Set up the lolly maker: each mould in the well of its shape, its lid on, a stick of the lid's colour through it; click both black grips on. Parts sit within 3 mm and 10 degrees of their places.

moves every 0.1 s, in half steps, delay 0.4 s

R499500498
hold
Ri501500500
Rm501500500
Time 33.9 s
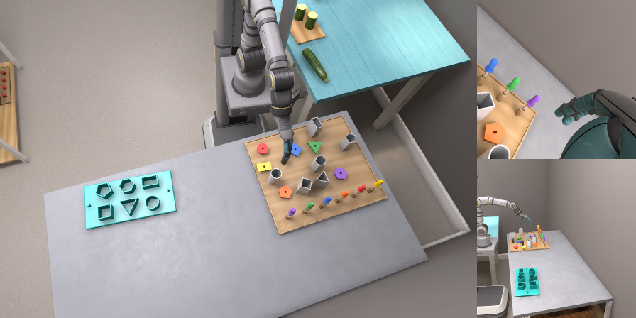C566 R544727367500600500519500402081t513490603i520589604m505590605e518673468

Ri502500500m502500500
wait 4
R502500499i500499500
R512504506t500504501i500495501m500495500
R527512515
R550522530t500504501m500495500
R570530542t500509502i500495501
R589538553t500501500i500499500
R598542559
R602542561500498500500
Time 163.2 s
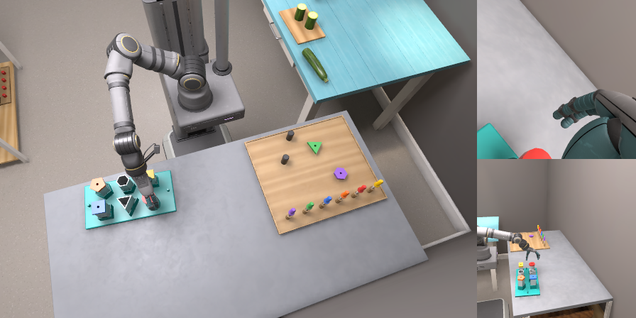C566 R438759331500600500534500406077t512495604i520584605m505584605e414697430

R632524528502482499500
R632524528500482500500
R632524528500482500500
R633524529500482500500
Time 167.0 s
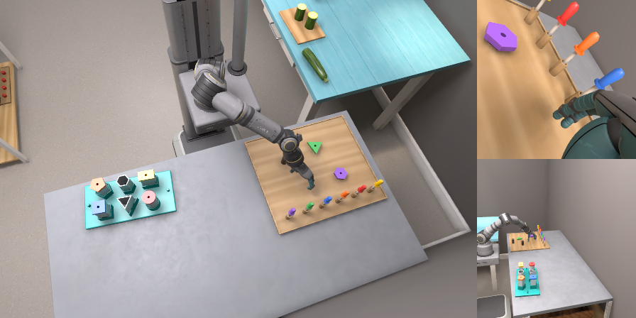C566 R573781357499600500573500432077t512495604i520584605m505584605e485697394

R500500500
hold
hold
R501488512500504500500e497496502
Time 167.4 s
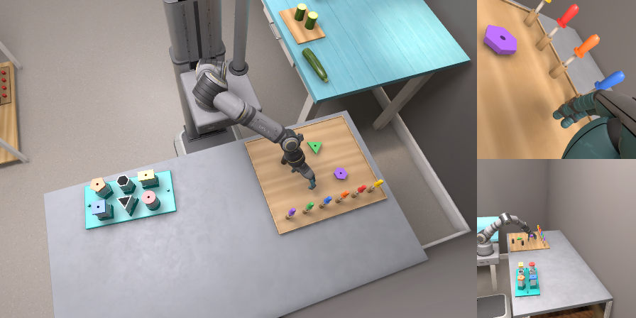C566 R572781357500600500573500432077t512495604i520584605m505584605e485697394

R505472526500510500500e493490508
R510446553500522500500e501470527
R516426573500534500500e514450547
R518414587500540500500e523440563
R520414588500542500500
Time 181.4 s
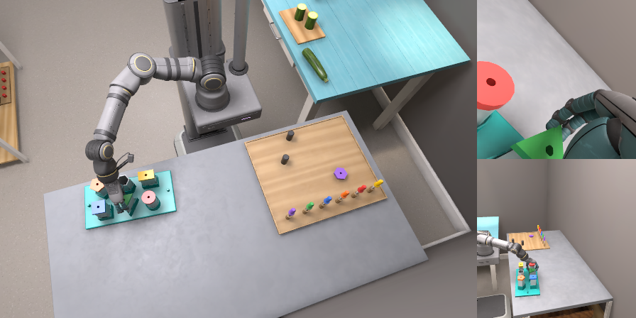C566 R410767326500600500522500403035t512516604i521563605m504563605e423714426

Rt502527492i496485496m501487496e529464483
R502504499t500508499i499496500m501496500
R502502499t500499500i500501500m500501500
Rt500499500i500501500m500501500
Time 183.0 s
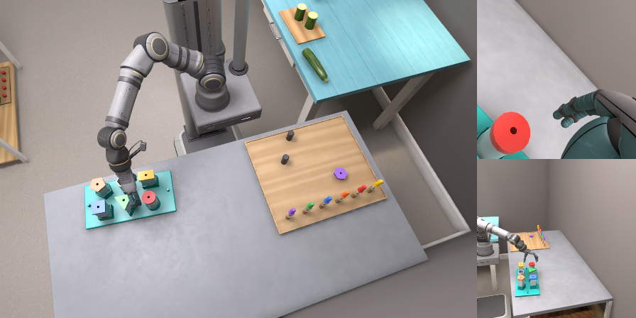C566 R428755334499600499526499404078t513494605i520584605m505585605e438691432

R626514552500484500500
R626516550500484500500
R626516550502484499500e543476527
R628514546502484499500e543480520
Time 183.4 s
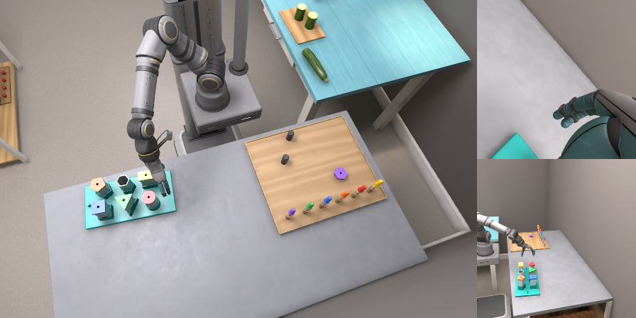C566 R447756342499600500534500406078t513494605i520584605m505585605e444685438

R628514543502484499500e538482514
R629516540500484497500e533486507
R629516537500484497500e532488498
R630516534502484499500
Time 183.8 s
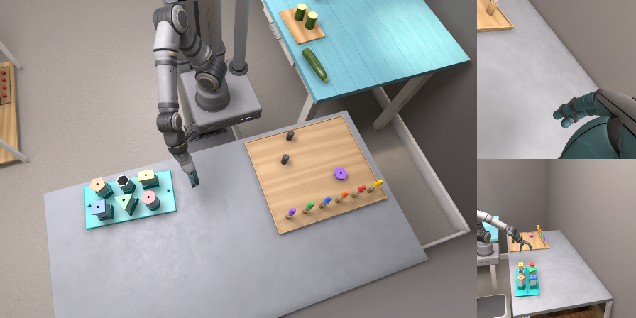C566 R470759351499600500543500410078t513494605i520584605m505585605e452680444

R632514530500484500500
R631514526500484500500
R633514522499484498500
R633514519500484497500
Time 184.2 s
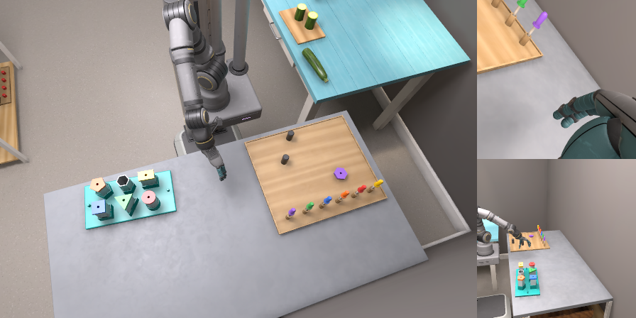C566 R492762359500600500551500414078t513494605i520584605m505585605e459677446

R633514516500484497500
R634514513502484499500
R634512511500484500500
R635510505499484498500
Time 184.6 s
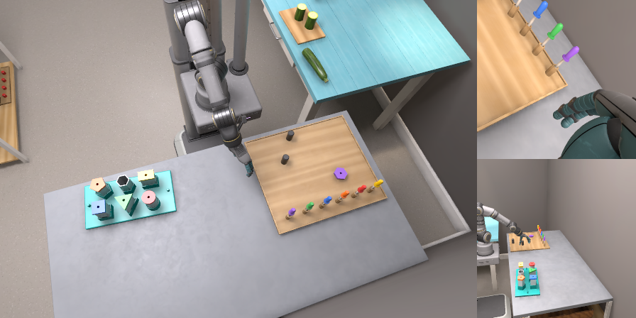C566 R516764363499600500559500419078t513494605i520584605m505585605e468674442

R635510502499484498500
R634512501500484497500
R636514499500484497500e605538495
R634514498500484497500e599544495
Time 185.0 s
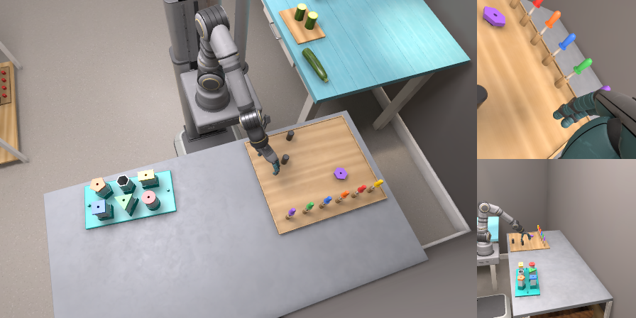C566 R540767366499600500567501426078t513494605i520584605m505585605e485674437

R636514497500484497500
R635512495500484497500
R634512493500484497500
R632514495499486498500
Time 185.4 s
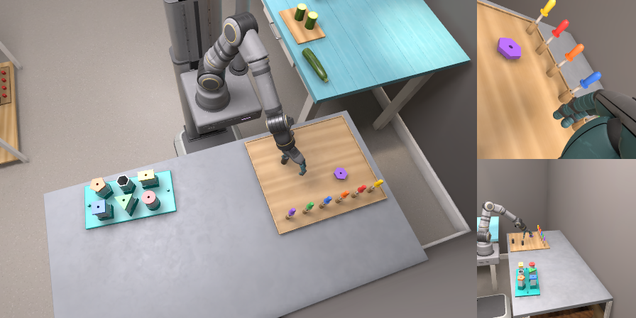C566 R567770366499600500575501433078t513494605i520584605m505585605e511680438

R631518493500488500500
R625524495500490500500
R611532493e561590478
R579536495500496497500e544574482
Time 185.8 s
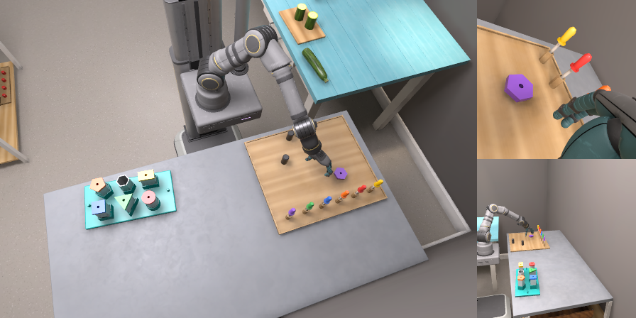C566 R591772366500600500581500441078t513494605i520584605m505585605e526691436

R546534495
R519522495
hold
hold
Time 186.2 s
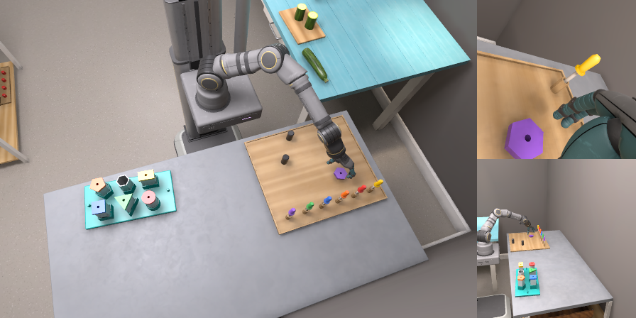C566 R611778366499600500584501445078t513494605i520584605m505585605e537706433

R498498497
hold
hold
hold
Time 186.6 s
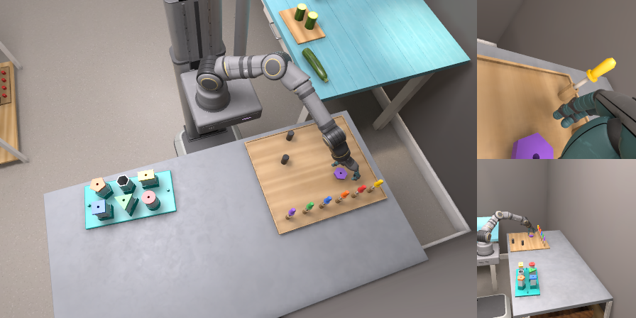C566 R614781366500600500584500445078t513494605i520584605m505585605e539710431

R496498498
hold
R496498498
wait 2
R499508498t500503500i500496500m500497500
R499520498t500508500i500491500m500491500
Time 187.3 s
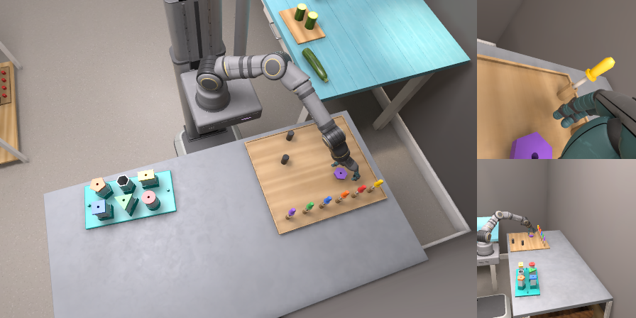C566 R613781365500600500584500445078t513494605i520584605m505585605e538709431

R499528498t500511500i500488500m500488500
R496530498t500510500i500489500m500488500
R497524500t500510500i500489500m500488500
R497518500t500510500i500488500m500488500
Rt500509500i500489500m500489500
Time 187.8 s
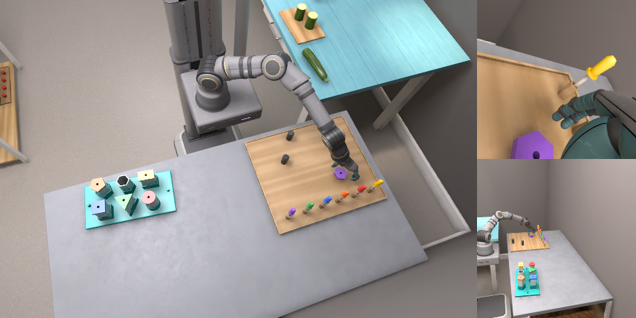C566 R613782365500600500584500445070t513498605i520580606m505581605e539710431

R499504498t500499500i500500499m500500499
Rt501514498i499495499m500495498
Rt502529494i498488498m500489496
Rt503538488i498483496m500483494
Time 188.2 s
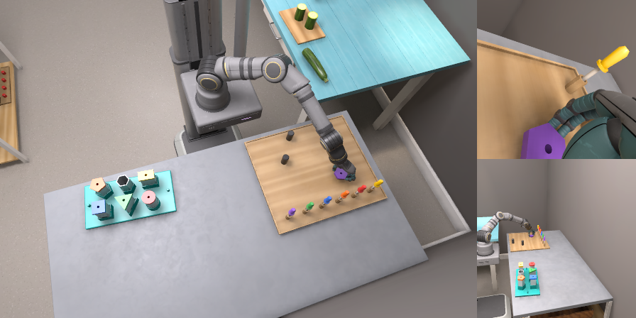C566 R613787365500600500584500445044t513509605i520566606m505566606e539711430

Rt503536489i498482496
Rt503538487i498479494m499480493
R497498500
R497486500
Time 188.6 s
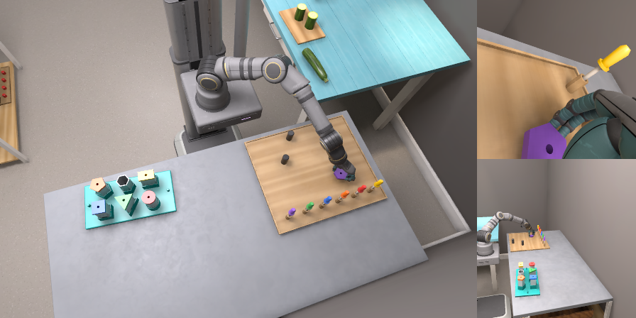C566 R613787365500600500584500445040t513511605i519564605m506564605e539712430

R490468500
R465450497500502500500
R434444493500504500500
R401450490500506500500
R380460488500508500500e440418513
R370472488500510500500e436424511
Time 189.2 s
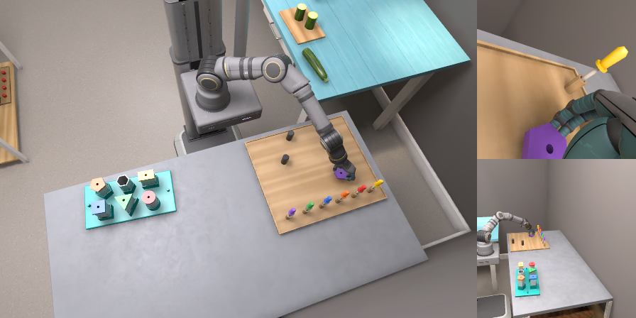C566 R613785365500600500584500445040t513511605i519564605m505564605e539710430

R366478487500512500500
R365482488501514502500
R363484486501514502500
R363484486501516502500
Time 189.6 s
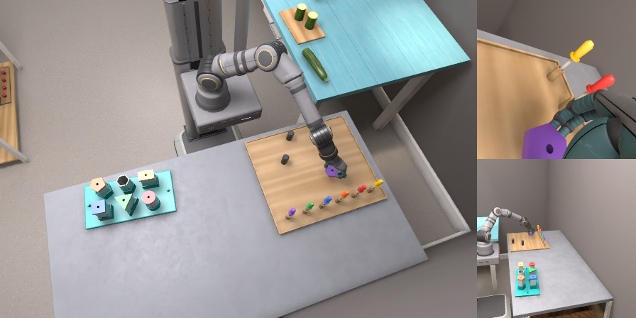C566 R598777364501600500582499443040t513511605i519564605m505564605e531697432

R363484486501516502500
R365484488501516502500
R363484486501514502500
R365484488501514502500
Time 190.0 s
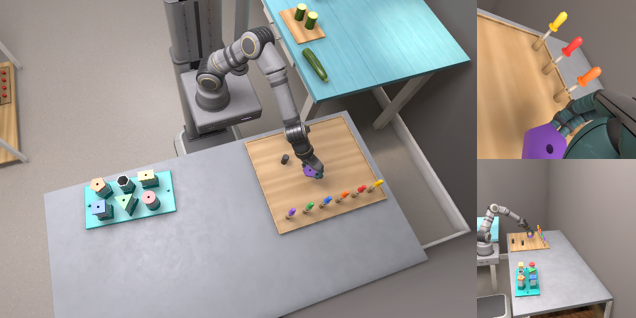C566 R575773362501600500577499436040t513511605i519564605m505564605e518685433

R365484485500514500500
R366484487500514500500
R366484487500514500500
R366484487501516502500
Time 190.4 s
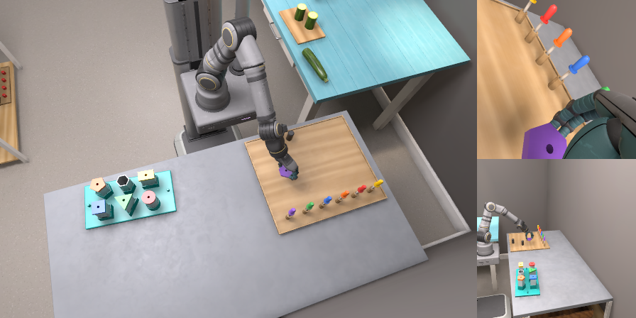C566 R552770359501600500571500429040t513511605i519564605m505564605e503678433

R366486487501516502500
R366484487501516502500
R366484487501514502500e443500518
R368484485501514502500e454502515
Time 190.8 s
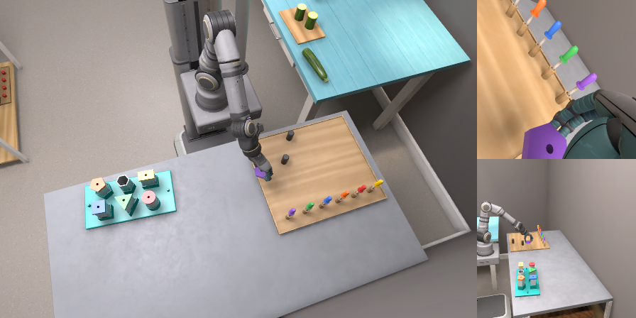C566 R528767357501600500565499424040t513511605i519564605m505564605e488674435

R369486487501514502500e469502512
R366484487498516501500e486500505
R366484487500516500500e508498494
R366484487501514502500e553498467
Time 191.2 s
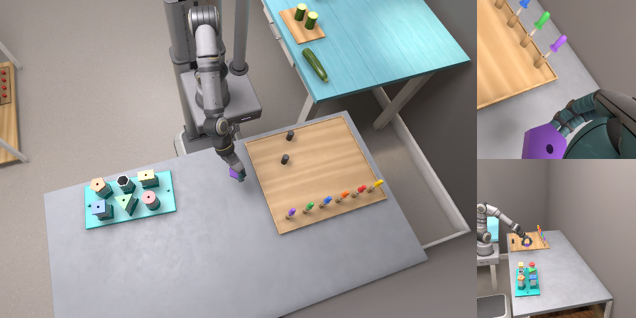C566 R504764355501600500557499418040t513511605i519564605m505564605e477674439

R368484485501514502500e589506435
R368484485498514501500e587516413
R369484484498514501500e557526403
R368484485500514500500e523532405
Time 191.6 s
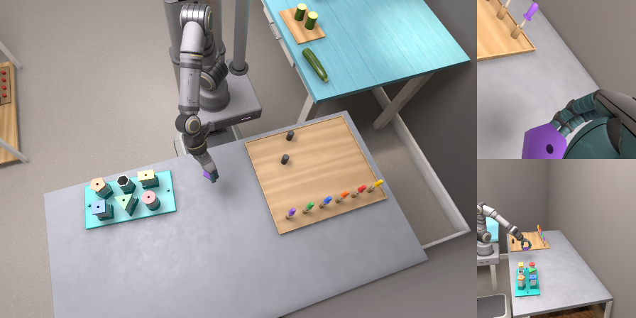C566 R478761352501600500548499413040t513511605i519564605m505564605e476674438

R366484487500516500500e495536408
R366486487500516500500
R365488488500516500500
R365494488500514500500
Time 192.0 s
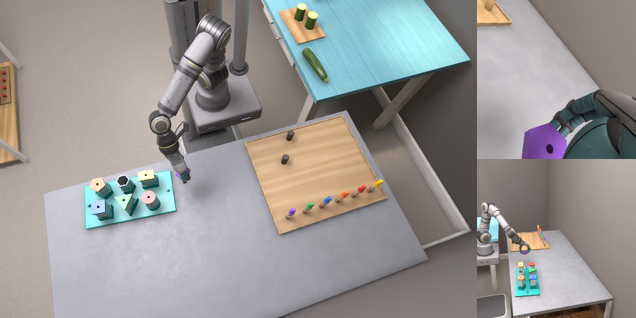C566 R455758350500600500541500409040t513511605i519564605m505564605e488677423

R366500489500512500500
R373514489498510501500
R387526491498508501500e425560449
R417536493e442550461
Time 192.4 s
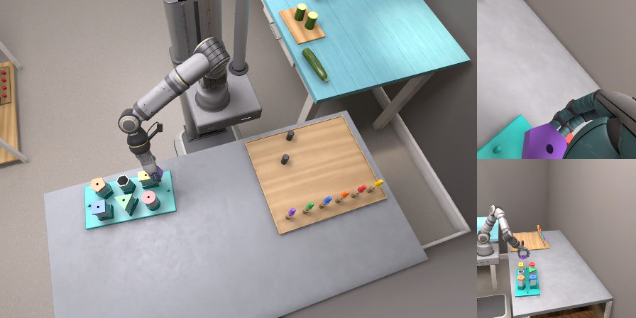C566 R434756348501600500533500406040t513511605i519564605m505564605e484682411

R452538496
R479526499
hold
hold
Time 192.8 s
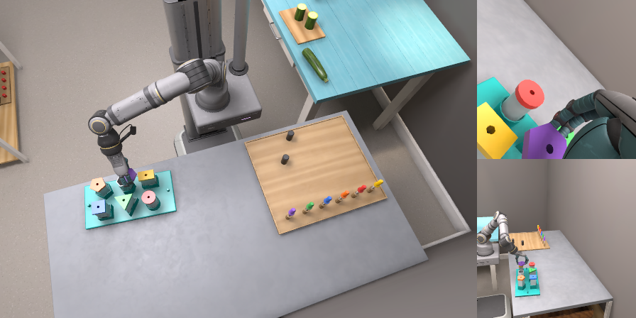C566 R409758345501600500527500404040t513511605i519564605m505564605e468694398

hold
R502500499
Rt502538487i499480495m499481494
hold
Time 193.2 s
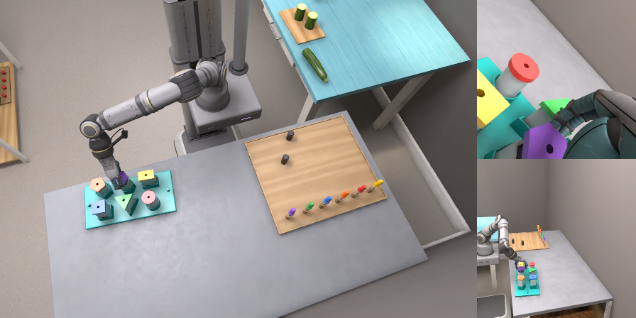C566 R405762345501600499527499404040t513511605i519564605m505564605e466697397

R503502500
hold
R503500500
hold
hold
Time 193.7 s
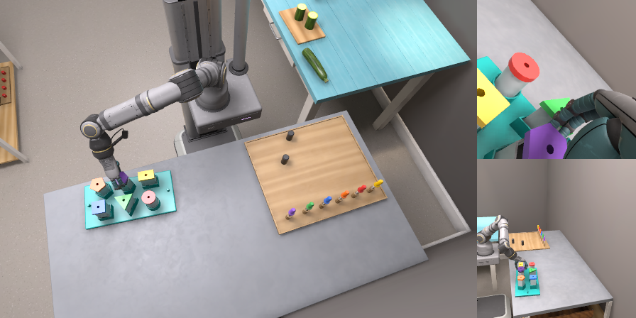C566 R405763345500600499527499404040t511511605i520564605m504564605e466697397

R502506499500502500500
R501512502498504501500
R501516502
R501518502
R500518500
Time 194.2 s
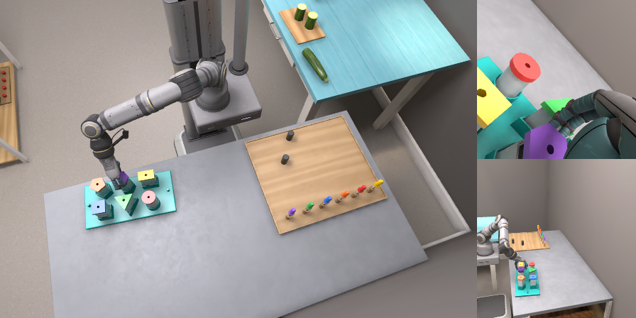C566 R406763345500600499527499404040t511511604i520564605m504564605e466696397

R502518499
R502518499499500498500
R502518499t505538488
hold
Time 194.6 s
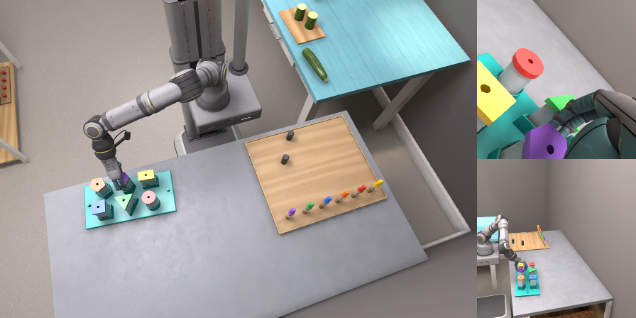C566 R406766345500600499525499403040t511511604i520564605m504564605e466696397

hold
R502508499
R502504499
R500502500t506538488
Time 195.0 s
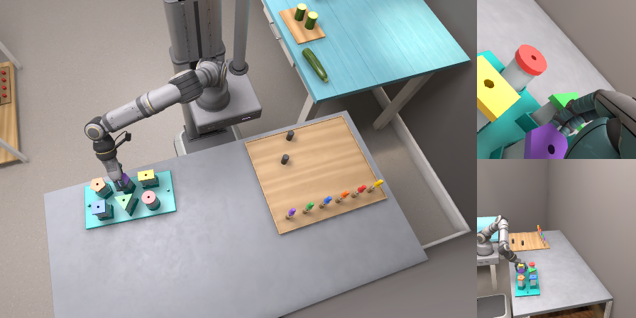C566 R406768345500600498525498403040t511511604i520564605m504564605e466697396

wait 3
R502502499t503520496i499490498m500490497
R502500499t499500500i500499500m500499500
Rt500499500i500501500m500501500
R502498499t500499500i500502500m500502500
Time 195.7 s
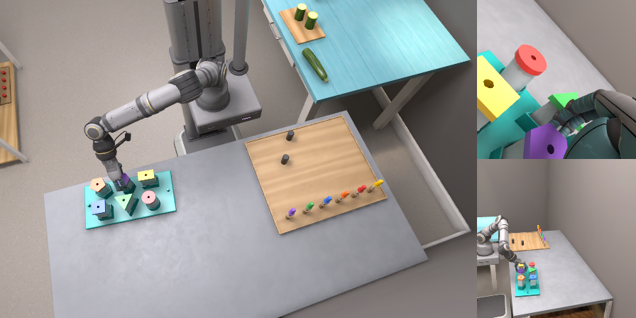C566 R406767345500600498525498403041t512511604i520564605m504564605e466697396

R501484502t500499500i500502500m500502500
R507466500t500499500i500503500m500503500
R529452495t501494500i500508500m500508500
R557450489t501494500i500509500m500508500
R589460485500502500500t501496500i500506500e570458529
R614472481501504502500t501499500i500502500m501502500
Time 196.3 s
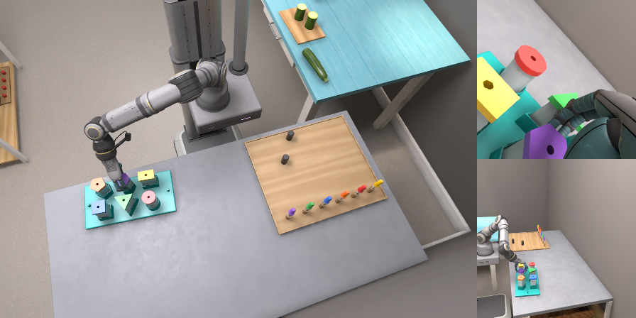C566 R406766345500600498525498403046t511508604i520567605m505567605e466696397

R629486477t501501500
R634494478502504499500
R634498478502506499500e567466557
R634500478e561472559
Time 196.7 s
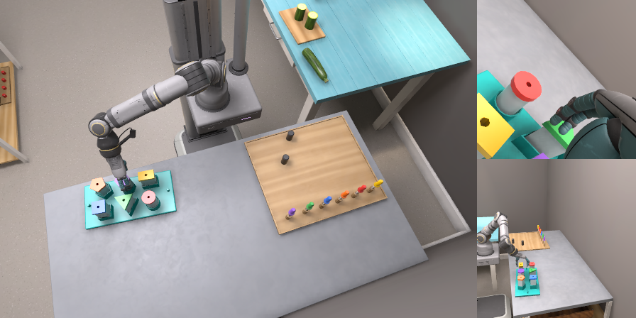C566 R414759344500600498525498403059t512503604i520575605m505575605e473691401

R636500477502504499500e554478557
R635500475500504500500e547482555
R635500475500506500500e545486549
R635500475e544494542
